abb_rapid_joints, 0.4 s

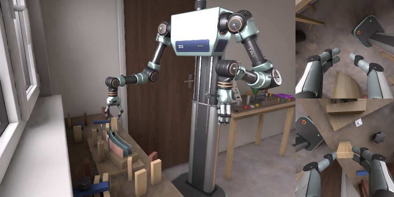R joints 7 16 83 16 -91 38, 456 -349 900, 0 -1 -100, 77 -64 1, 35, tips 0 -26 145, 12 26 146, -12 26 146. L joints -19 27 131 27 -108 60, 305 298 1018, 0 0 -100, -75 -66 1, 23, tips 0 21 145, 12 -19 146, -12 -19 146. Torso joints 911. Base. Camera 1084 635 1320, -67 -70 -25, -72 69 -1
T_ROB_R: MoveAbsJ [7.3,16.4,83.1,15.8,-90.6,38.0], vmax, fine, tool0;
T_ROB_R: g_MoveTo 35.4;
T_ROB_R: Set_thumb [0.0,-26.5,145.1];
T_ROB_R: Set_index [11.5,26.0,146.2];
T_ROB_R: Set_middle [-11.5,26.1,146.1];
T_ROB_L: MoveAbsJ [-18.6,26.7,130.7,27.0,-108.1,59.5], vmax, fine, tool0;
T_ROB_L: g_MoveTo 23.3;
T_ROB_L: Set_thumb [0.0,21.0,145.2];
T_ROB_L: Set_index [11.5,-19.5,146.4];
T_ROB_L: Set_middle [-11.5,-19.5,146.4];
Set_torso [911.4];
Set_base [0.0,0.0,0.0];

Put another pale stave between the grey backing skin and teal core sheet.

T_ROB_R: MoveAbsJ [9.2,15.6,87.8,15.0,-97.1,48.5], vmax, fine, tool0;
T_ROB_R: g_MoveTo 20.5;
T_ROB_R: Set_thumb [0.0,-11.0,140.1];
T_ROB_R: Set_index [11.5,14.0,143.3];
T_ROB_R: Set_middle [-11.5,14.1,143.1];
T_ROB_L: MoveAbsJ [-18.6,26.8,130.7,27.1,-108.1,59.6], vmax, fine, tool0;
T_ROB_L: g_MoveTo 24.2;
T_ROB_L: Set_thumb [0.0,21.8,145.2];
T_ROB_L: Set_index [11.5,-19.4,146.3];
T_ROB_L: Set_middle [-11.5,-19.4,146.3];
Set_base [0.1,-0.2,0.0];
